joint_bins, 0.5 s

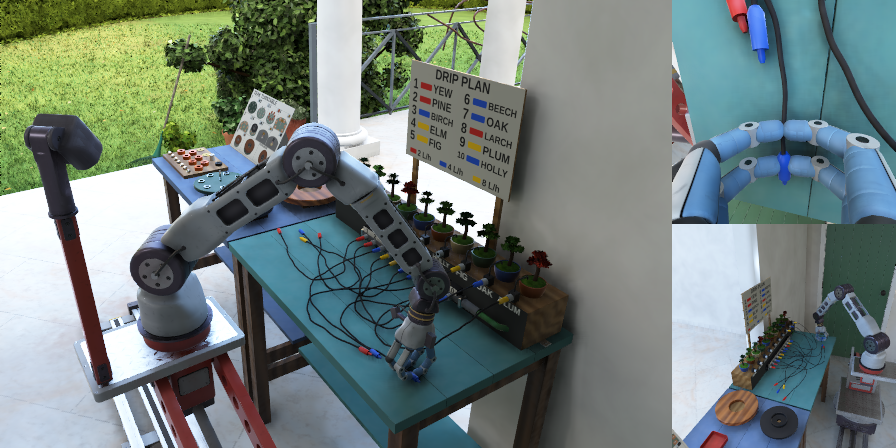R joints 129 47 97 -10 46 -32, -94 -409 4, 0 20 -98, 1 -98 -20, 0, tips 19 -7 131, 18 7 131, -18 11 129, -18 -11 130. Torso joints 408. Base. Camera -831 299 915, 73 -50 -46, -56 -83 0

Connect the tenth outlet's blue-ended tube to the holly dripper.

125 101 119 132 164 121 0 128 128 128 128 128 128 128 128 128 128 128 128 128 128 128 128
